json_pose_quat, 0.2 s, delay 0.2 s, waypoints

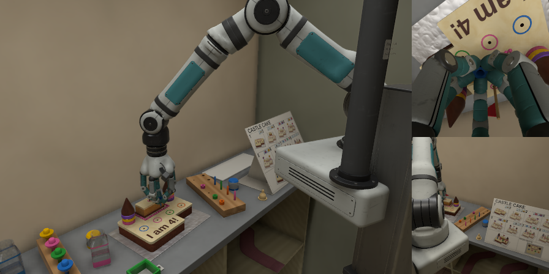R 370 484 973, 1 -1 -100, 83 56 0, 12, tips 0 -14 146, 13 -4 146, 9 12 145, -8 12 146, -14 -4 144. Camera -439 674 1441, 87 -37 -31, -40 -92 -1
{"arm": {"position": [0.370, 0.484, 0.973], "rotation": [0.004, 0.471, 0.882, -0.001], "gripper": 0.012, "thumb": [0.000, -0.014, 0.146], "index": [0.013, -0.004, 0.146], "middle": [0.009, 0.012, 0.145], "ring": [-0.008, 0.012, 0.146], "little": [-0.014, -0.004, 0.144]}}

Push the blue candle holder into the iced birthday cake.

{"arm": {"position": [0.348, 0.526, 0.963], "rotation": [0.001, 0.488, 0.873, 0.002], "gripper": 0.000, "thumb": [0.000, -0.002, 0.139], "index": [-0.003, 0.000, 0.136], "middle": [0.000, 0.001, 0.137], "ring": [0.004, -0.004, 0.134], "little": [-0.003, 0.001, 0.137]}}
